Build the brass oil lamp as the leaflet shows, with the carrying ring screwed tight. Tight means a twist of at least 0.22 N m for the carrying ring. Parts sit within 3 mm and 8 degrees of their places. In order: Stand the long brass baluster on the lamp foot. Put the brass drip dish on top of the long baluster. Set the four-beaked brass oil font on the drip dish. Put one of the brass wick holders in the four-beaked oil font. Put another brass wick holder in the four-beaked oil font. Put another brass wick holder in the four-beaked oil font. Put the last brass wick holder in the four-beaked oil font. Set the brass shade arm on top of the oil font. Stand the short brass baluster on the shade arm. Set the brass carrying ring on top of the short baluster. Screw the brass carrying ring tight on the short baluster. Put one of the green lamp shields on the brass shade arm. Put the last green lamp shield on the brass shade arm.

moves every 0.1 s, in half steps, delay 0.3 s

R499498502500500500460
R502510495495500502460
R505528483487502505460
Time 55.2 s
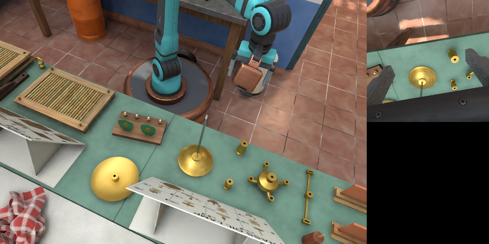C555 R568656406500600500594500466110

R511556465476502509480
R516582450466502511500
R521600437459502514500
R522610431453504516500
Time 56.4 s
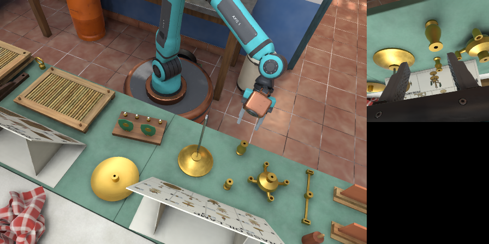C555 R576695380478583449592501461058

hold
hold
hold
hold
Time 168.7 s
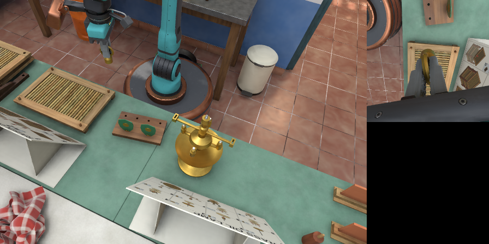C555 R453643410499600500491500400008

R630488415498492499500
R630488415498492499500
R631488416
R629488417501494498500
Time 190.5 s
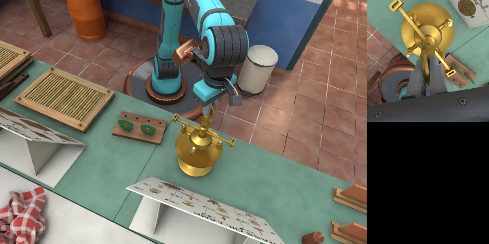C555 R530646360500600500421500439008

hold
hold
hold
hold
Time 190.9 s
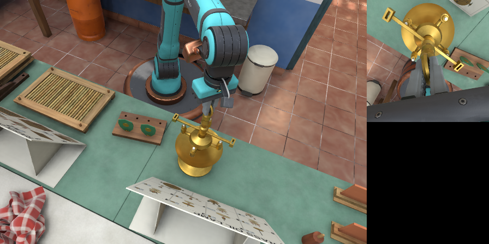C555 R530646360500600500408500460008

R499498502500498500540
R499498502500498500540
R499498502500490500540
R498496504500478500524
R498496504500440500500
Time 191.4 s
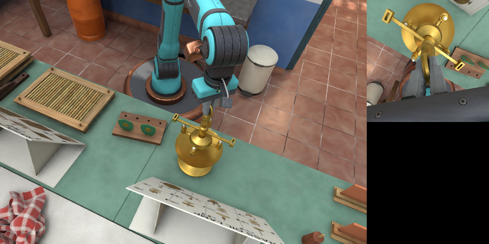C555 R530646360500600500408500461011

R498496504500402500500
R498496504500374500500
R498496504498366499500
R498498504498364499500
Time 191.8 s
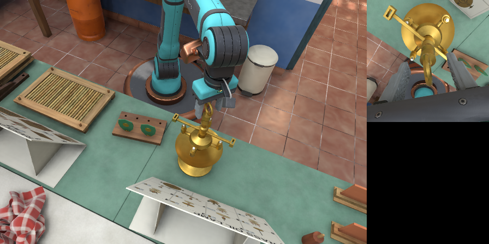C555 R530646360500600500414500449057

R499498502498362499500
R499498502500362500500
R499496502499362502500
R498496504497362501500
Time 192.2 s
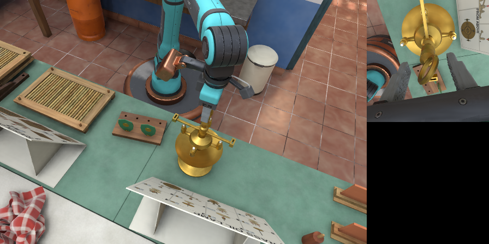C555 R530646360500600500474500403057

R500496504498362499500
R498498504498364499500
R499498502500364500500
R498498504500364500500
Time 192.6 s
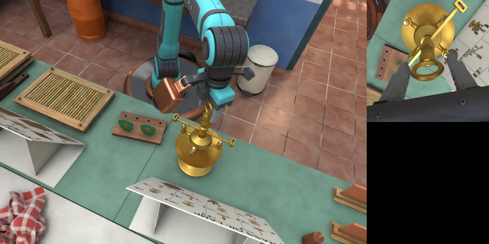C555 R530646360500600501545501411057

R498496504500362500500
R498496504498362499500
R499496502499362497500
R499498502501364498500
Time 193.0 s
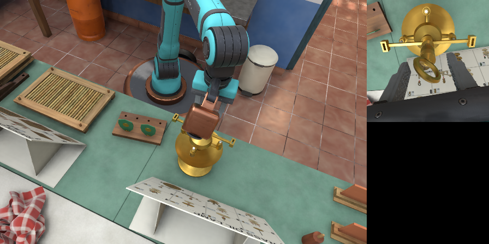C555 R530646360499600500598501482057

R499498502501364498500
R498498504500362500500
R498496504500362500500
R498496504500362500500
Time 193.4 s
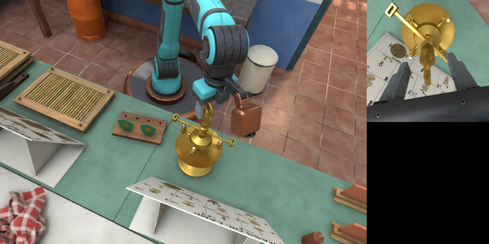C555 R530646360500600500580500560057

R499496502500364500500
R499498502501364498500
R499498502500364500500
R498498504502362501500
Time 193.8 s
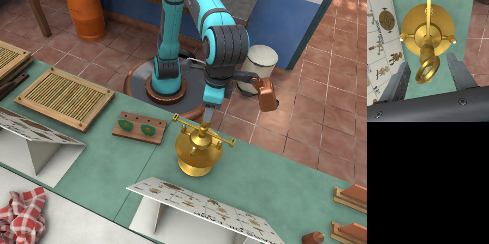C555 R530646360500600500519500598057

R498496504502362501500
R498496504502362501500
R499496502500370500500
R499498502500408500500
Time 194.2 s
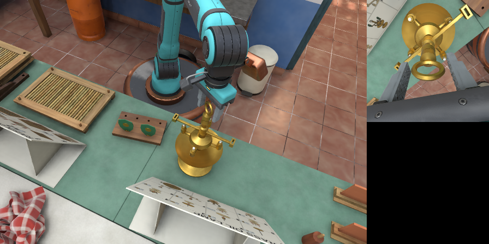C555 R530646360500600499433500575057

hold
hold
hold
hold
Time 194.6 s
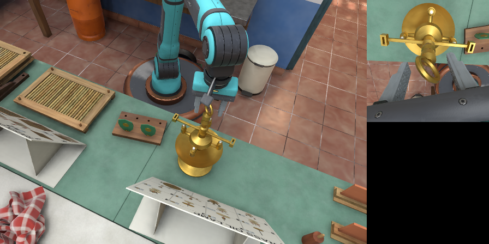C555 R530646360500600500400500508057

R498496504500502500460
R498496504500502500460
R498496504500508500460
R499498502500522500477
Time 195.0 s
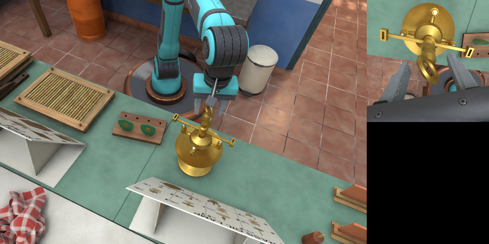C555 R530646360500600500400500502057

R499498502500560500500
R499498502500598500500
R499498502500626500500
R499498502500634500500
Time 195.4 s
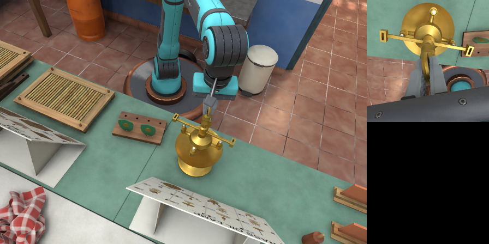C555 R530646360500600500400500507008

R499498502500636500500
R499498502500638500500
R499498502500638500500
R499498502500638500500
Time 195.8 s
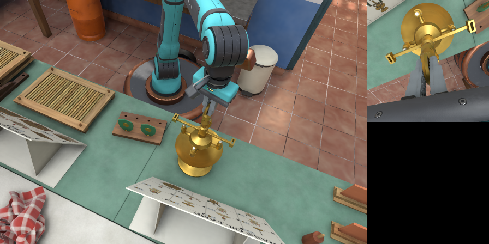C555 R530646360500600500425500566008

R498498504500638500500
R498498504500638500500
R498498504500636500500
R498498504500636500500
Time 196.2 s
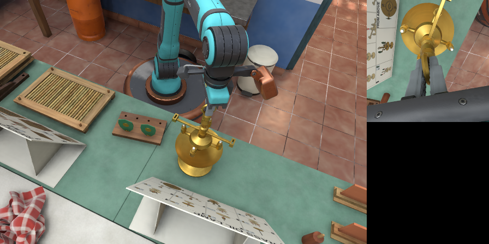C555 R530646360500600500498500600008

R498498504500638500500
R498498504500638500500
R498498504500638500500
R498498504500638500500
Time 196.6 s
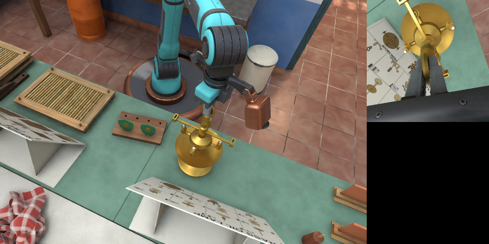C555 R530646360500600500572500569008

R498498504500638500500
R500498504500638500500
R500498504500636500500
R500498504500636500500
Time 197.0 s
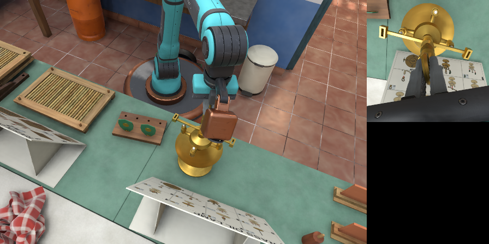C555 R530646360500600500600500494008

R500498504500636500500
R500498504500638500500
R501498503500638500500
R501498503500632500500
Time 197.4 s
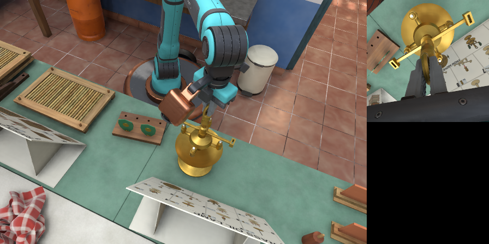C555 R530646360500600500563500422008

R501498503500606500500
R501498503500578500500
R499498502500556500500
R499498502500546500500
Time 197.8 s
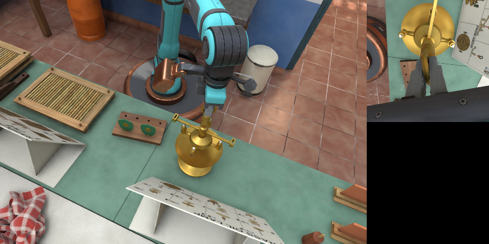C555 R530646360500600500486500401008

R499498502500544500500
R501498503500544500500
R501498503500544500500
R501498503500544500500
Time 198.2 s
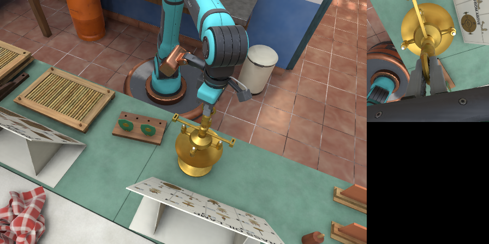C555 R530646360500600500447500415008

R501498503500544500500
R499498502500544500500
R499498502500544500500
R499498502500544500500
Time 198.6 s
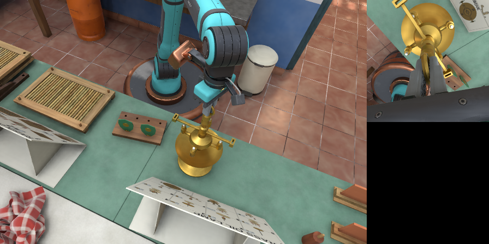C555 R530646360500600500427500432008

R499498502500534500500
hold
hold
hold
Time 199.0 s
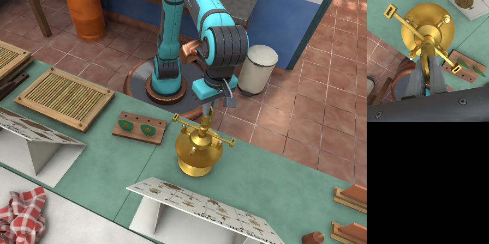C555 R530646360500600500411500454008

hold
R499498502500498500540
R499498502500496500540
R499498502500490500540
R498496504498478499520
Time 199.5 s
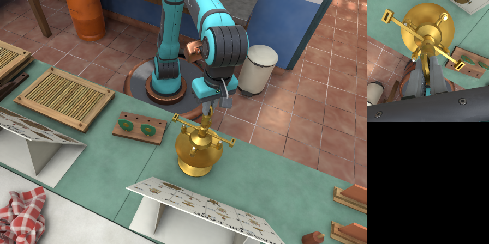C555 R530646360500600500408500462008

R498496504498442499500
R498496504500402500500
R499498502500374500500
R499498502500364500500
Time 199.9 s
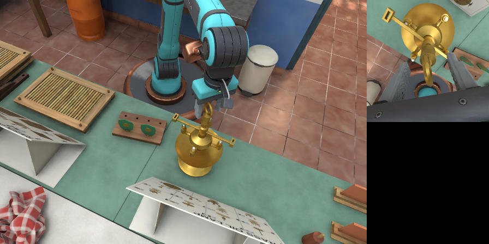C555 R530647360500600500410500457057

R499498502500364500500
R498496504500362500500
R498496504498362499500
R498498504498362499500
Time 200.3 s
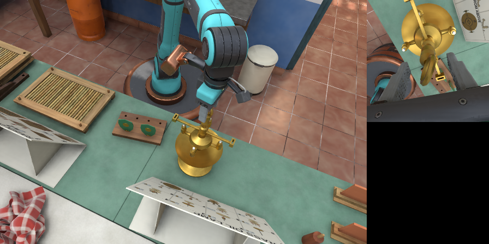C555 R530647360500600500455500411057

R498498504498364499500
R499498502497364501500
R499496502498364499500
R498496504498362499500
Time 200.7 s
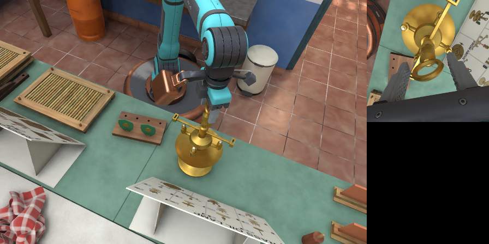C555 R530646360500600501535500406057

R498496504498362499500
R498498504498362499500
R499498502500364500500
R499498502500364500500
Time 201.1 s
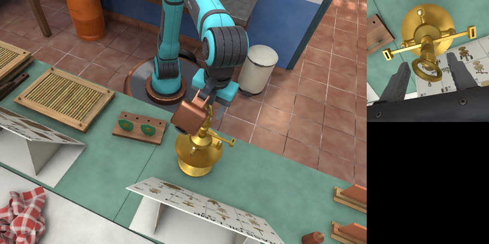C555 R530646360500600500593500462057

R499496502500362500500
R498496504500362500500
R498496504501362498500
R498498504501364498500
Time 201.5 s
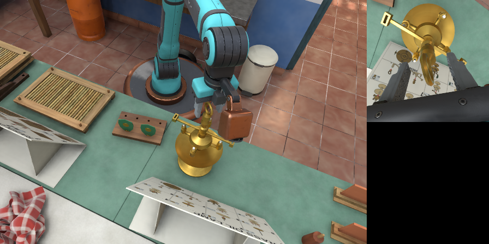C555 R530647360500600500594500533057

R499498502501364498500
R499498502500364500500
R499496502500362500500
R498496504500362500500
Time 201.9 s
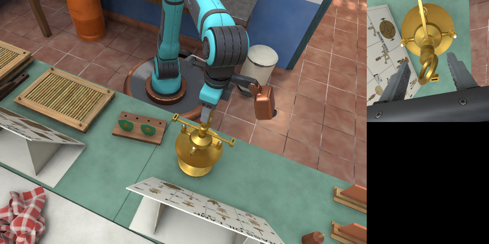C555 R530647360500600500530500595057

R498496504500362500500
R498496504500362500500
R499498502502364501500
R499498502502370501500
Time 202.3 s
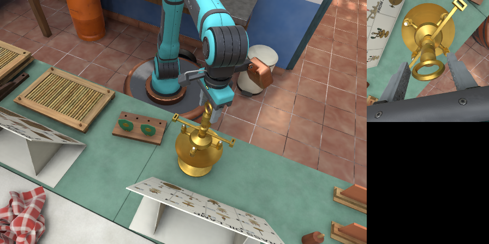C555 R530647360500600500450500587057

R499498502502408501500
hold
hold
hold
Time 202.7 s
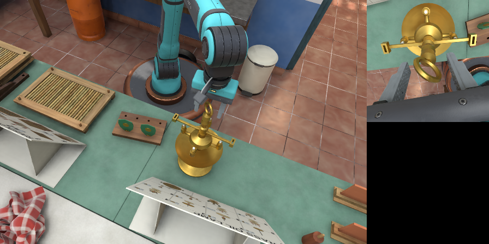C555 R530647360500600500403500523057

hold
R498496504498502499460
R498496504498502499460
R498496504500508500460
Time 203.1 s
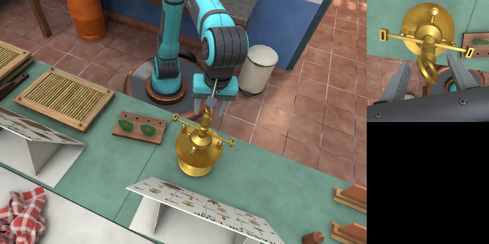C555 R530647360500600500400500502057

R499498502500522500470
R499498502500556500500
R499498502500592500500
R499498502500618500500
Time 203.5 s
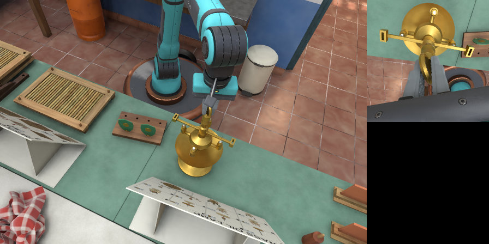C555 R530646360500600500400500505008

R499498502500628500500
R499498502500630500500
R499498502500630500500
R499498502500630500500
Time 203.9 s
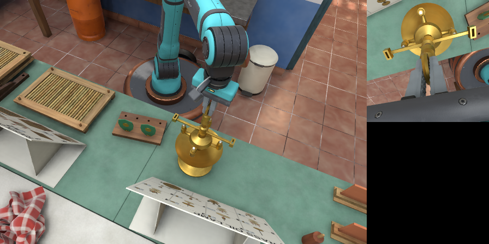C555 R530646360500600500417500556008

R499498502500630500500
R499498502500630500500
R498498504500630500500
R498498504500630500500
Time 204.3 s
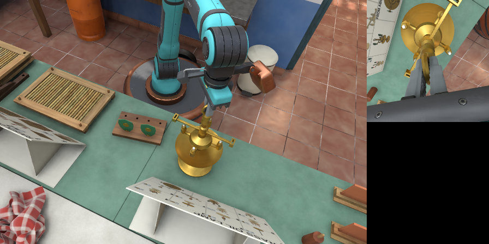C555 R530646360500600500480500598008

R498498504500630500500
R498498504500630500500
R498498504500630500500
R498498504500630500500
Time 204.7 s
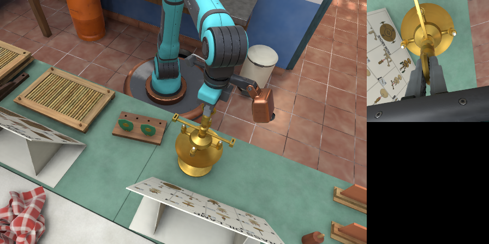C555 R530646360500600500547500588008

R498498504500630500500
R498498504500630500500
R498498504500630500500
R498498504500630500500
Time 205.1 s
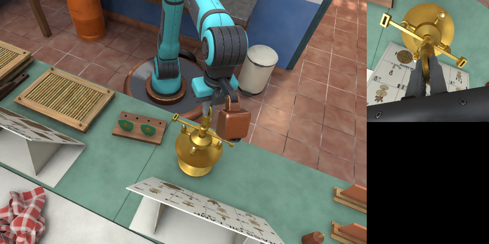C555 R530647360500600500598500520008

R500498504500630500500
R500498504500628500500
R500498504500628500500
R501498503500630500500
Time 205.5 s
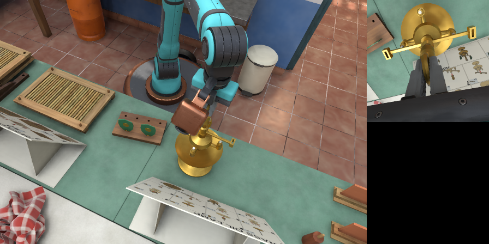C555 R530647360500600500584500445008

R499498502500626500500
R499498502500610500500
R499498502500590500500
R501498503500576500500
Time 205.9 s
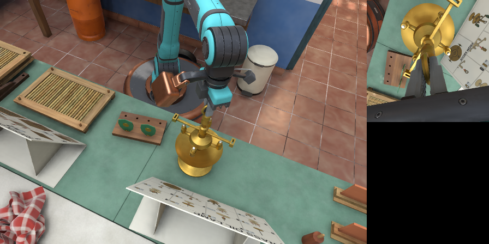C555 R530647360500600500521500402008

R501498503500568500500
R501498503500548500500
hold
hold
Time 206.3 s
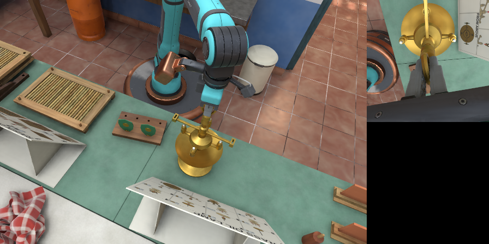C555 R530647360500600500468500405008

hold
hold
R499498502500500500500
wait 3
R499498502500500500517
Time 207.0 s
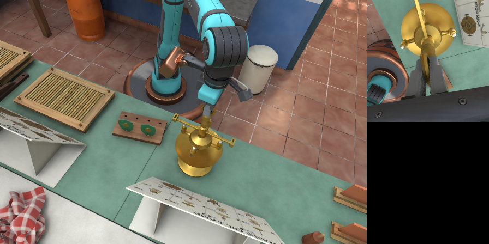C555 R530647360500600500454500411008

hold
hold
R498496504
hold
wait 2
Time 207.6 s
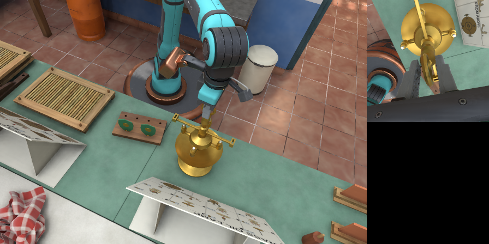C555 R530647360500600500454500411025

hold
R499476502498502499505
R498452504498504499500
R495428506
R484422512501500498500
R451452526498494495500
R418494542497490492500
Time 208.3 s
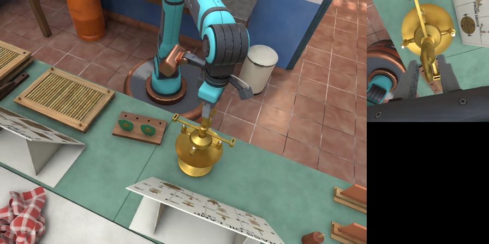C555 R530644360500600500453500412030

R397536555495488491500
R394564556495488491500
R403586551495488491500
R412600546495488491500
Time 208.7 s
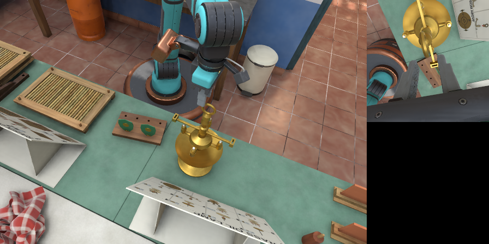C555 R524635363502600499455500411030

R420608543496488489500
R425612541496488489500
R428616538495488491500
R433618538495488491500
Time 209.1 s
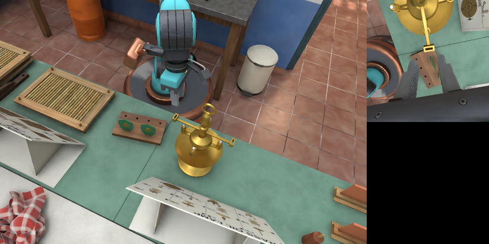C555 R507649372509600497462500408030

R435622537495488491500
R439620534495488491500
R444614532497488492500
R450600528499490493500
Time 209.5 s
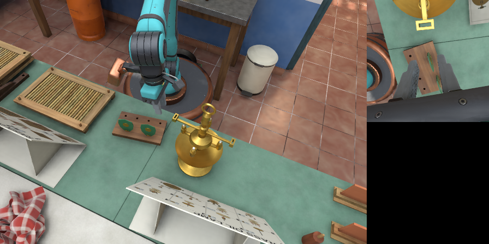C555 R494669378516599495469500405030

R462578522498492495500
R473554516499494497500
R484530511
R493512506
